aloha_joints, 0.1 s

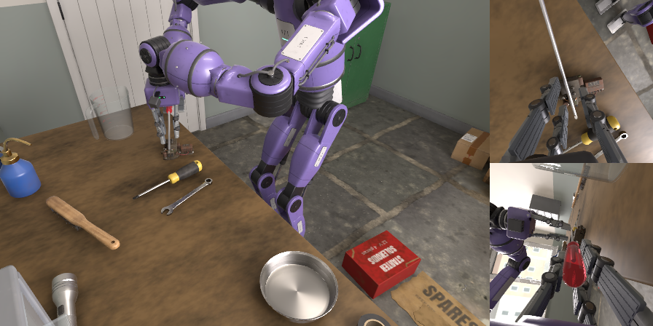R joints 39 81 -74 106 38 45 -77, 433 -170 55, 45 89 -6, -3 -6 -100, 18. L joints 77 39 -56 98 -110 98 132, 530 15 71, -1 -1 -100, -89 45 1, 27. Torso joints 500. Camera 844 866 612, -46 -65 -60, -82 57 0
[1.339, 0.675, -0.972, 1.707, -1.925, 1.709, 2.311, 0.21, 0.681, 1.414, -1.297, 1.858, 0.659, 0.788, -1.342, 0.14, 0.500]

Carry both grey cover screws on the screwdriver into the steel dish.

[1.337, 0.678, -0.971, 1.711, -1.927, 1.707, 2.313, 0.21, 0.681, 1.412, -1.296, 1.857, 0.659, 0.790, -1.343, 0.00, 0.500]
